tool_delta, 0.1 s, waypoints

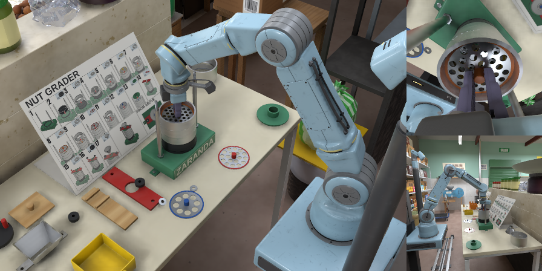R -73 925 1035, -1 100 0, -27 0 96, 13. Base. Camera 1091, 0 70 71, 100 0 0

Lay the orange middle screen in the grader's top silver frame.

R500500509500500500487 B500500500
